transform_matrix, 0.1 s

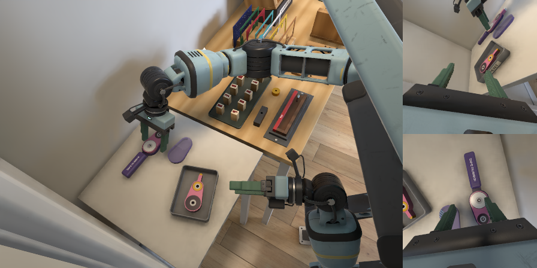R 687 -177 50, 20 33 -92, 86 -50 1, 66. L 428 -18 111, 99 -5 -15, -16 -23 -96, 70. Base. Camera 429 234 774, 13 -52 -84, -99 -9 -10
right matrix: 0.462 0.864 0.201 0.687 0.798 -0.504 0.331 -0.177 0.387 0.007 -0.922 0.050; gripper: 0.066
left matrix: -0.013 -0.156 0.988 0.428 -0.972 -0.232 -0.049 -0.018 0.236 -0.960 -0.148 0.111; gripper: 0.070
base: 0.000 0.000 0.000

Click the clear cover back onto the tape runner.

right matrix: 0.463 0.865 0.195 0.646 0.802 -0.502 0.323 -0.173 0.377 0.006 -0.926 0.050; gripper: 0.069
left matrix: -0.012 -0.156 0.988 0.428 -0.972 -0.232 -0.048 -0.018 0.236 -0.960 -0.149 0.111
